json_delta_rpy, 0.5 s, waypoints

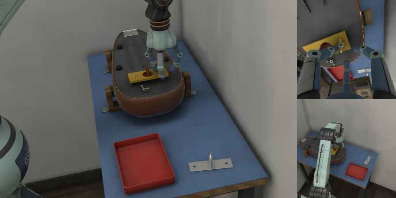R 526 139 155, 0 0 -100, 65 -76 0, 46, tips 0 -32 147, 26 15 147, -27 15 147. Base. Camera 342 -882 767, 10 82 -57, 98 -19 -10

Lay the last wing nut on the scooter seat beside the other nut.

{"arm": {"position": {"x": -9.7, "y": 13.1, "z": 1.4}, "rotation": {"roll": -0.1, "pitch": -0.1, "yaw": 0.1}, "grip": 0.31, "thumb": {"thumb_x": 0.0, "thumb_y": 1.3, "thumb_z": -0.3}, "index": {"index_x": 0.0, "index_y": 0.1, "index_z": -0.1}, "middle": {"middle_x": 0.0, "middle_y": -0.2, "middle_z": 0.3}}, "base": {"forward": 0.1, "left": 0.1, "turn_left": 0.0}}
